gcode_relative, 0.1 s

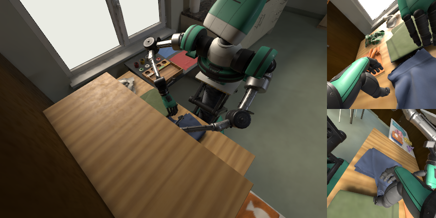R 361 -131 102, -2 -4 -100, 26 97 -4, 57, tips 15 11 124, 21 82 125, 4 83 125, -13 84 122, -27 85 109. L 553 -74 88, 1 -8 -100, -13 99 -8, 57, tips 15 -11 125, 21 -83 125, 4 -83 125, -12 -83 122, -27 -86 110. Base. Camera 824 254 949, -41 -41 -81, -65 76 -6

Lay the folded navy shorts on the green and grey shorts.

T1 G91 G1 X-2.3 Y20.8 Z-1.1 A-0.6 B0.1 C0.7 S56.7
T2 G91 G1 X0.7 Y12.6 Z1.1 A-0.5 B-0.1 C-1.0 S57.3
